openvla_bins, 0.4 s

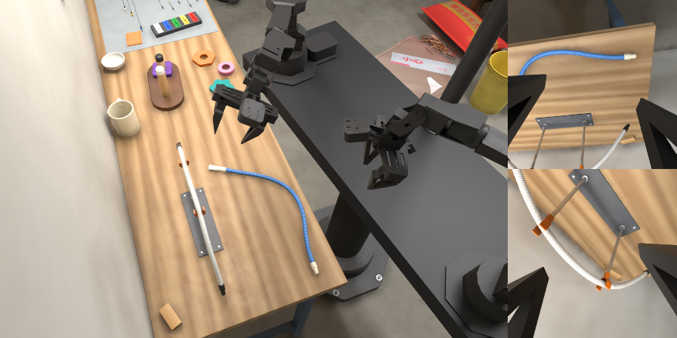R -56 -80 912, -42 72 56, 91 32 27, 66. L 248 9 842, -25 57 78, -6 80 -60, 66. Camera 995, -1 -56 -83

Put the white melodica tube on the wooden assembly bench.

106 159 120 127 76 101 255 142 137 120 126 134 155 255
